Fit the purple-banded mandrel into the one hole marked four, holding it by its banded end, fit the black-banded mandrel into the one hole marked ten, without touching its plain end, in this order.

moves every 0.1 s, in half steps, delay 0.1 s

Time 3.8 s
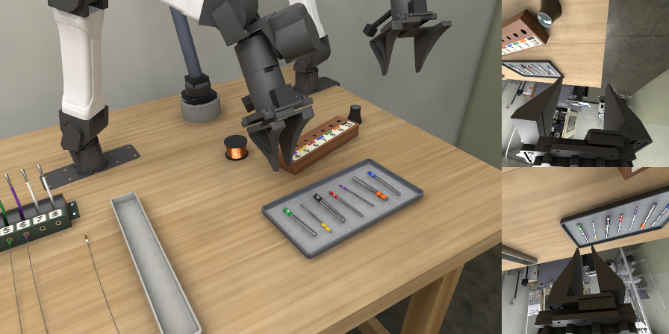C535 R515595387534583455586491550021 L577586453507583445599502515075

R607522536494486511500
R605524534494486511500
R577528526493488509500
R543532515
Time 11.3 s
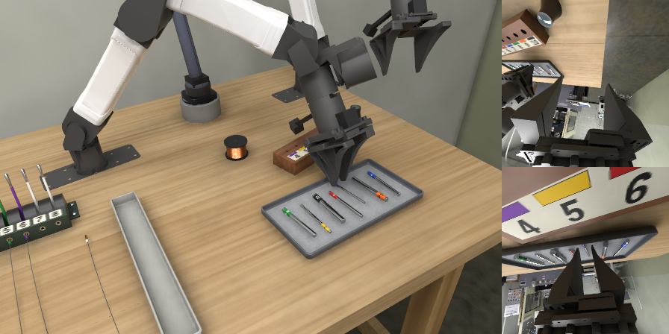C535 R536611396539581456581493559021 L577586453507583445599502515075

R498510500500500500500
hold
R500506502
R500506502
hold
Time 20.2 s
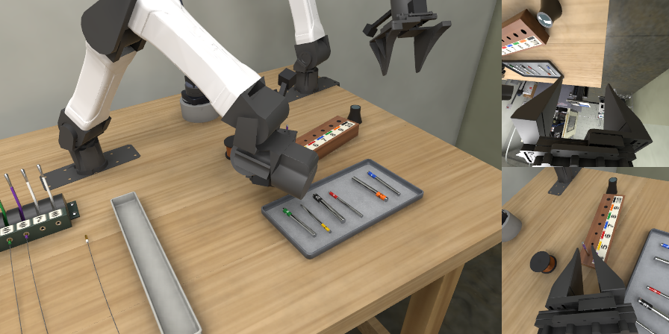C535 R512595415536550579592493462021 L577586453507583445599502515075

R493458481496500501500
R475454470486498500500
R458468464476496500500
R445480458465496499500
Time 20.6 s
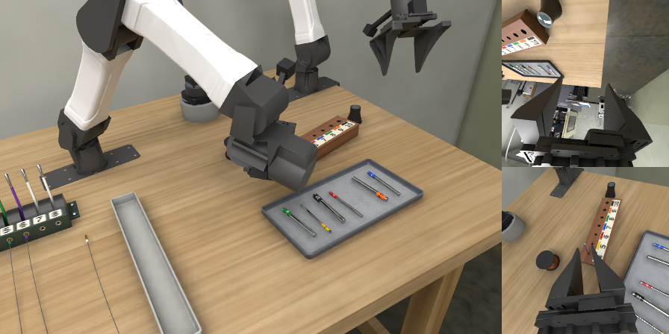C535 R510590412536552577592492462021 L577586453507583445599502515075

R438490457460496500506
R436498456458496501500
R438504455457496499537
R438504453457496499500
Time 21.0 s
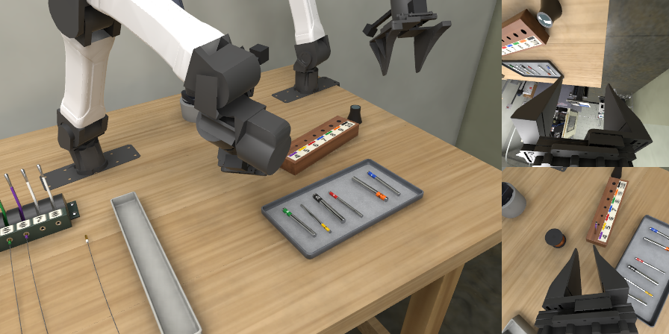C535 R500587405534569564593484467027 L577586453507583445599502515075

R436504454455496499525
R436502454457496499500
R438502453457494499500
R438502453457494499500
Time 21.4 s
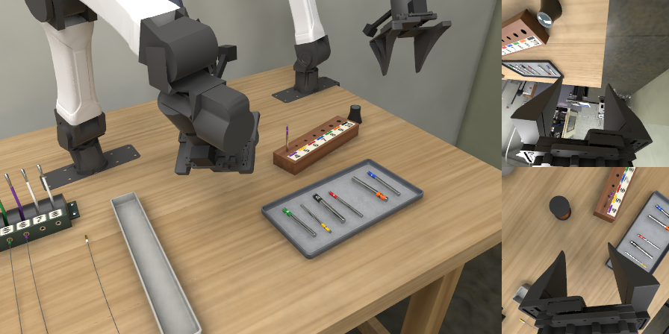C535 R486588395533585541594475476075 L577586453507583445599502515075

R438502451455496499500
R436500452456496501500
R434500452458496501500
R434498454457496499500
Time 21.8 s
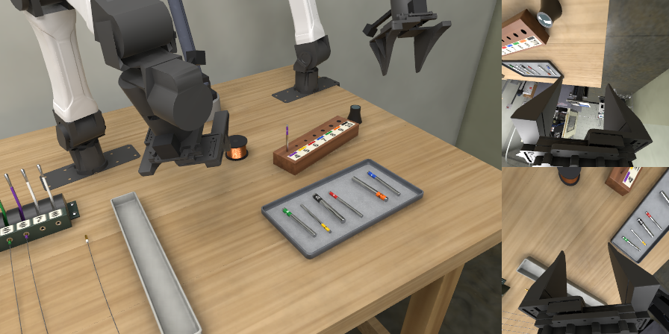C535 R476588388532592521594471485075 L577586453507583445599502515075

R436500454457496499500
R438500451457496499500
R439502449458494501500
R440500451456494501500
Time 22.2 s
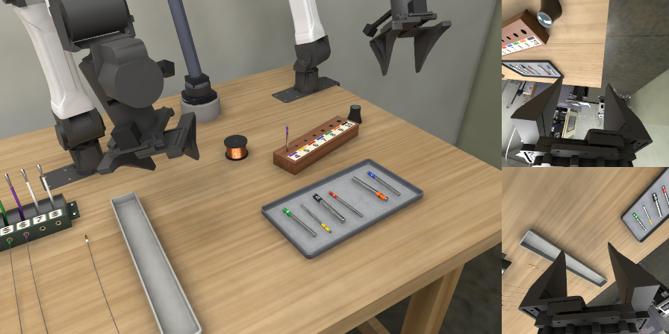C535 R463587378532594494595468497075 L577586453507583445599502515075

R438498453455496499500
R438496455457496499500
R442496455460496500500
R453498461465496499500
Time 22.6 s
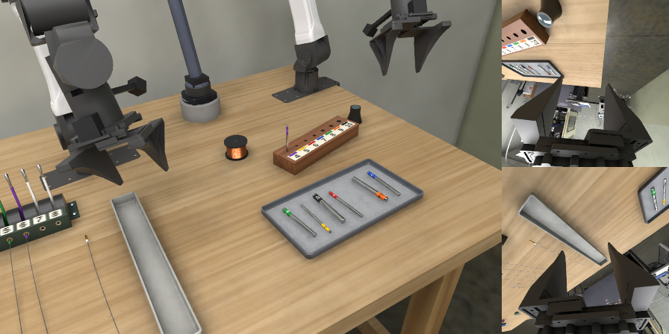C535 R451587370533589470594468509075 L577586453507583445599502515075

R465498471476498500500
R479500483486500500500
hold
R497500496496500501500
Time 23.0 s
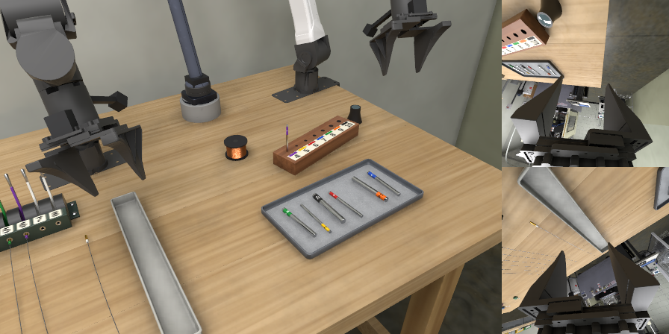C535 R445587365533585458594470514075 L577586453507583445599502515075

hold
L497500496
L482504479500498500500
L464508455500494500500
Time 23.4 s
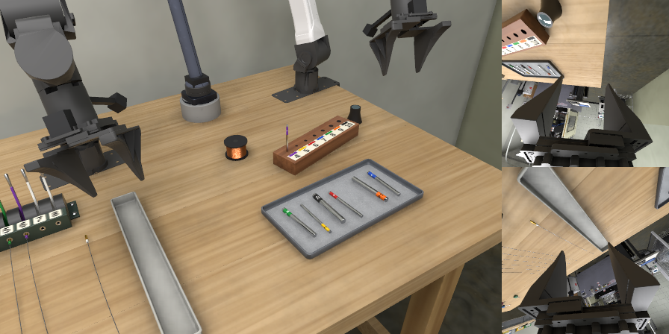C535 R445587365533584458594470514075 L577586452507583445599502515075

L449512431500490498500
L438512415500488498466
L429514408500486498500
L426514404502486498463
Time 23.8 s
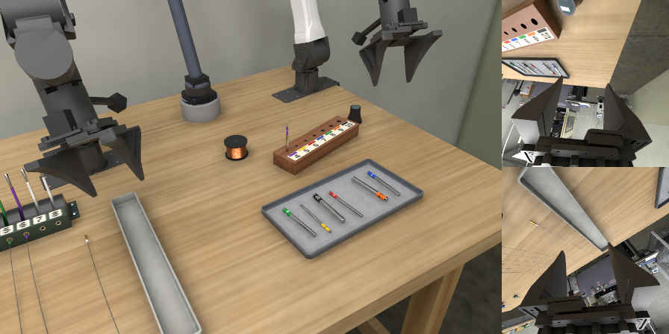C535 R445587365533584458594470514075 L567589439510583445598502520052

L424514403501486496500
L423512401499486496500
L421512401500486498500
L421510401500486498500
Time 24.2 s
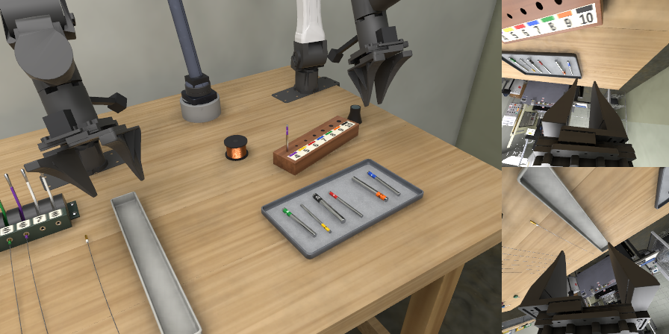C535 R445587365533584458594470514075 L552591421516583447596500529027

L422512403500488498500
L421512401500488498500
L421514401500486498500
L424516403500486498500
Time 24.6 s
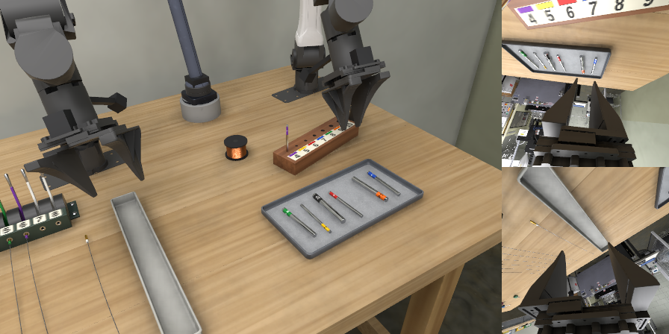C535 R445587365533584458594470514075 L538593403521583448593499536027

L429520408502486498500
L434522415502488498500
L457528446
L480532477502496500500
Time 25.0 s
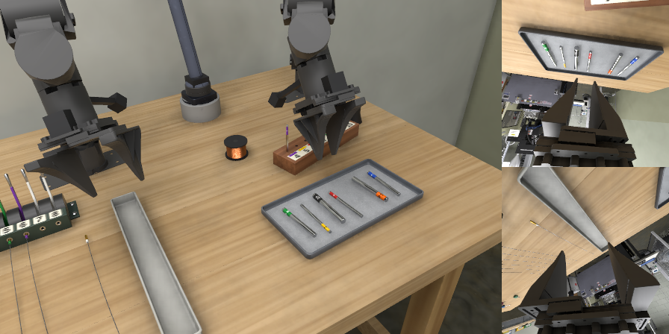C535 R445587365533584458594470514075 L525596386526583450590498543027

L495530493
L497520494
L499512496
hold
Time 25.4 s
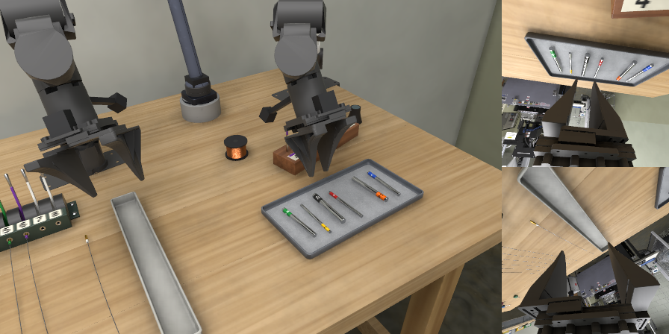C535 R445587365533584458594470514075 L523601384526583451590498544027

L502504498
hold
hold
L503524493498496500500
L506544489498494500500
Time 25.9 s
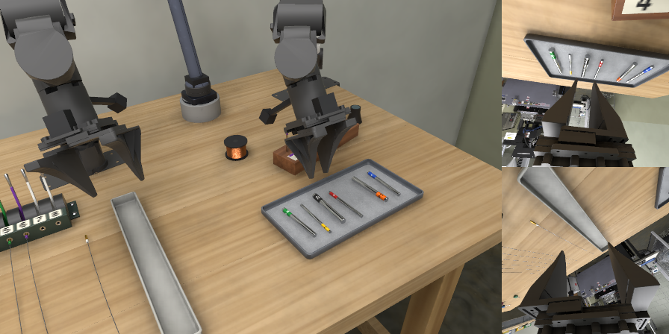C535 R445587365533584458594470514075 L523602384526583451590498544027

L506556487496494499500
L506552487
L504542489498496500500
L501530494
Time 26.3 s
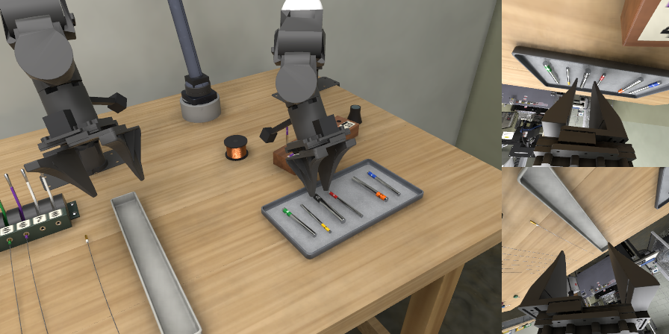C535 R445587365533584458594470514075 L524611382527582450589498546027

L502518498
hold
L500506498
L500504498
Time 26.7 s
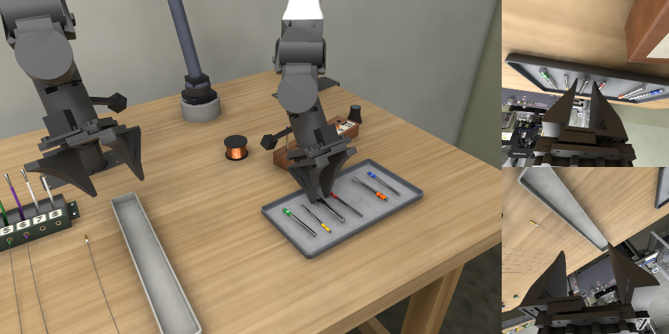C535 R445587365533584458594470514075 L524613382527583451589499547027

L500502498498498500473
hold
hold
hold
hold
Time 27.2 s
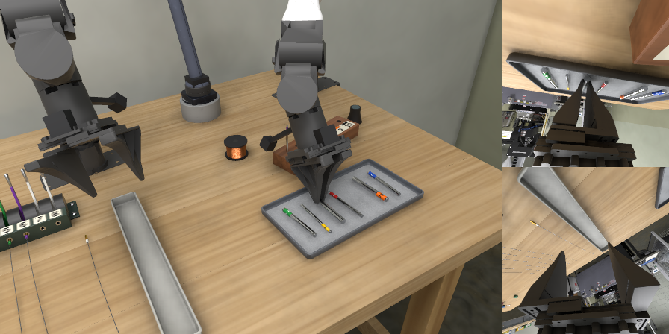C535 R445587365533584458594470514075 L523613381527582450588500547009

hold
L503476504
L503448506502498500500
L504424512503494506500
L505420519504488514500
L509440533506482523500
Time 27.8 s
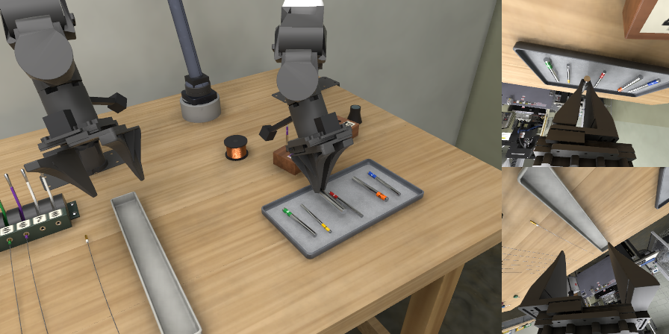C535 R445587365533584458594470514075 L524604383526584452587500549009

L513464543509476529500
L514480548509474533500
L514486548512472535500
L514486548512472535500
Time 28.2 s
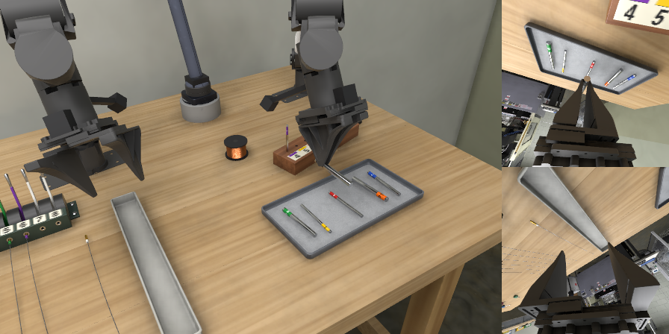C535 R445587365533584458594470514075 L526598391517590460578512561009

L514486548511474533500
L514486550509474533500
L514488548509474533500
L512488549512472535500
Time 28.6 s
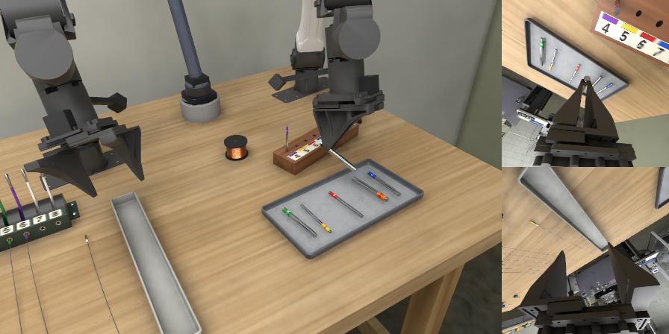C535 R445587365533584458594470514075 L529596400503595469563522574009

L510488549512472535500
L510486551512472535500
L510486551510474535500
L510486549510474535500
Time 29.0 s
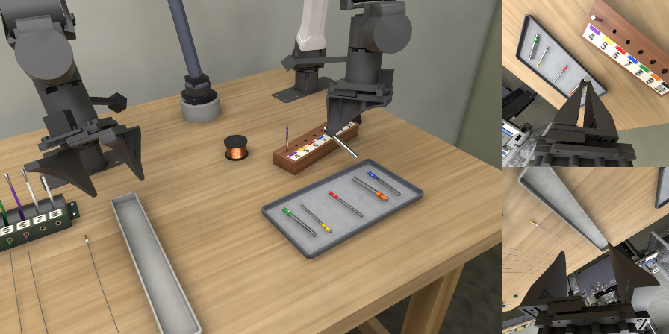C535 R445587365533584458594470514075 L532594409488596475543528586009

L510486547512474535500
L510484547512472535500
L508484547512472535500
L508484547510472535500
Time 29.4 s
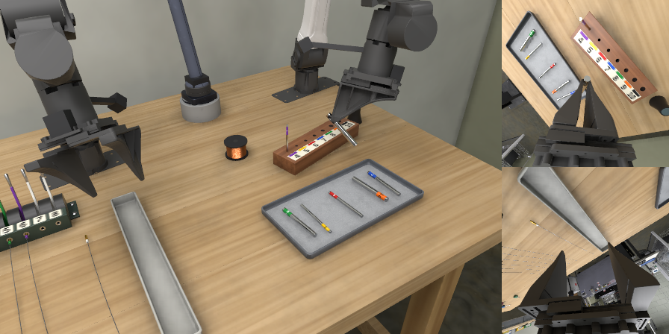C535 R445587365533584458594470514075 L534592418472593478522529593009

L508486549510474537500
L510486549510474535500
L512484547512474535500
L510482547512472535500
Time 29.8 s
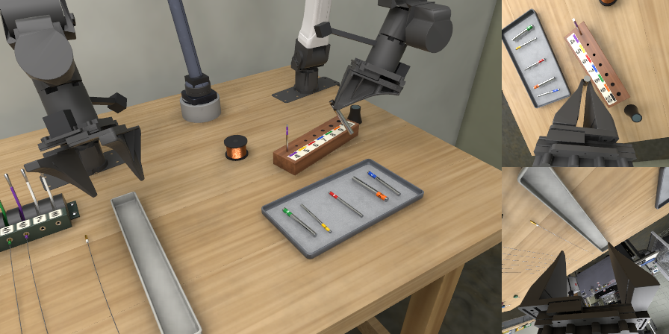C535 R445587365533584458594470514075 L536590427456587478501525597009

L509482545512472537500
L509480545510472537500
L509482545510474535500
L511482545510474535500
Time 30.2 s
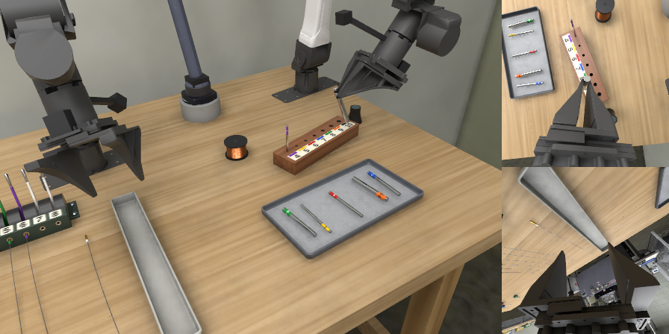C535 R445587365533584458594470514075 L539587435442578476479515597009

L511486541509476533500
L507498529506482525500
L501510518503488516500
L499512508
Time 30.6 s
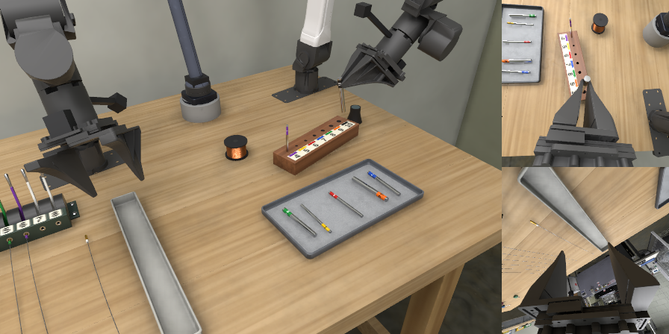C535 R445587365533584458594470514075 L541587442433569472465504593009

L499508504499498504500
L500504500
hold
hold
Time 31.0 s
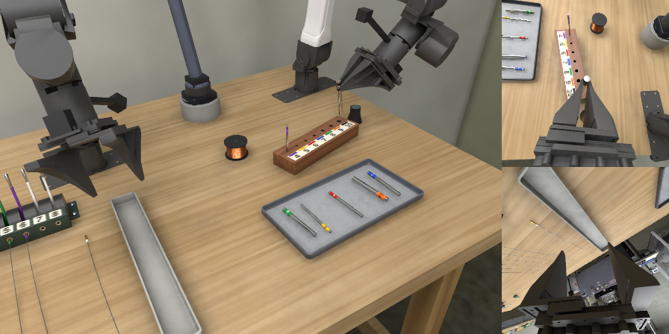C535 R445587365533584458594470514075 L541589443432568471463503593009

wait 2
L499504496499498504500
L499510496
L501514496
L501514496500500502500
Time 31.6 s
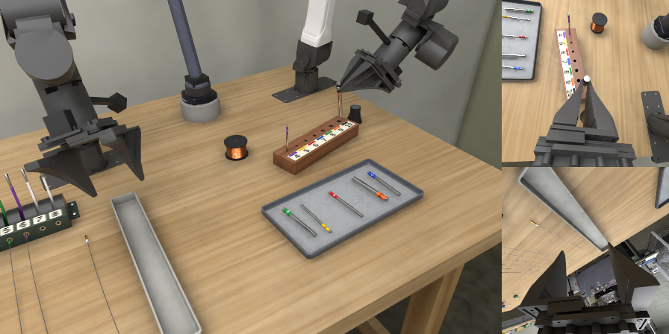C535 R445587365533584458594470514075 L541590443432567471463502593009

L499512496
L500508498
L500506498
L498504498
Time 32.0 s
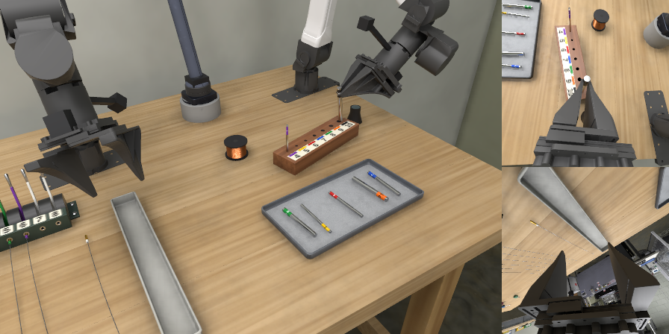C535 R445587365533584458594470514075 L541592443431567471463502593009

L498502498
hold
L497502496
hold
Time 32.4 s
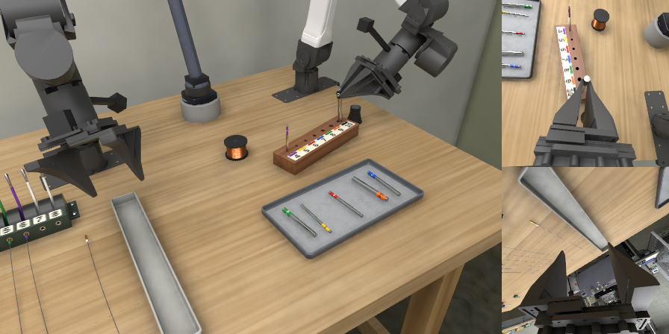C535 R445587365533584458594470514075 L541593443431567472463502593009

L497504496
L499504496498498502500
L502502498497498507500
L506500499494498511500
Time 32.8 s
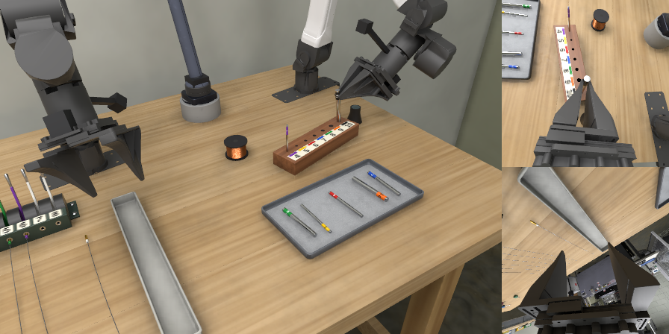C535 R445587365533584458594470514075 L540593443431566472463501593009

L508500501492498515500
L511502502490500516500
L510502500490500516500
L510502500492500513500
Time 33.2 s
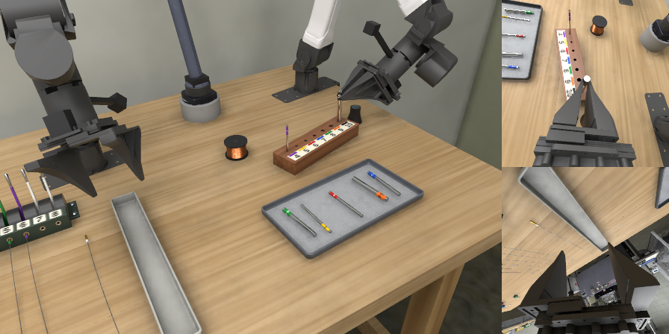C535 R445587365533584458594470514075 L542594443425559469462502593009

hold
L504500499497498505500
hold
hold
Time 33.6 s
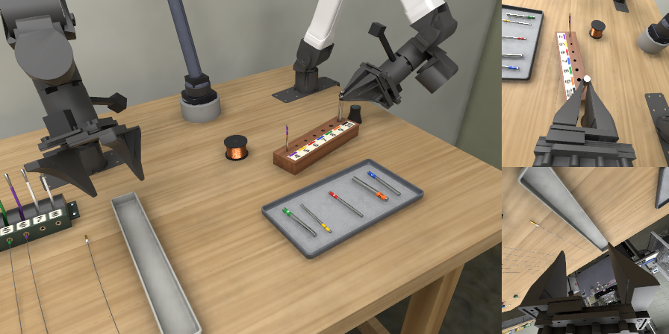C535 R445587365533584458594470514075 L543594443423554467462501592009

L502506498498500500508
L502512500
L502516500
L502518500
